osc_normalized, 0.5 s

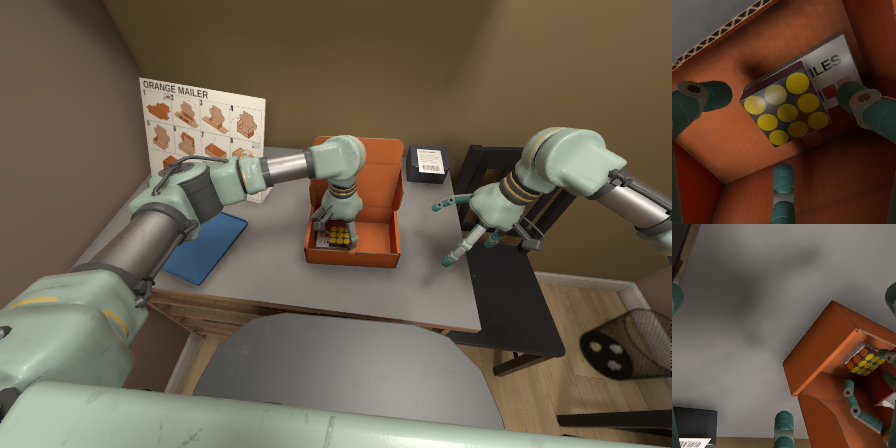R 458 -236 139, 3 28 -96, -3 96 28, 142, tips 0 -82 147, 71 41 147, -71 41 146. L 509 28 60, 0 0 -100, -1 100 0, 82, tips 0 49 147, 43 -24 147, -42 -25 147. Base. Head 5 52. Camera 102 5 614, 61 5 -79, 9 -100 0

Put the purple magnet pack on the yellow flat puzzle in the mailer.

[0.000, 0.000, 0.000, 0.000, 0.000, 0.000, -1.00, 0.000, 0.000, 0.000, 0.000, 0.000, 0.000, 0.000, 0.000, 0.000, -0.350, 0.283, 0.192, 0.000, 0.000, 0.000, -0.16, 0.000, 0.000, 0.000, 0.000, 0.000, 0.000, 0.000, 0.000, 0.000, 0.000, 0.000, 0.000, 0.000, 0.000]
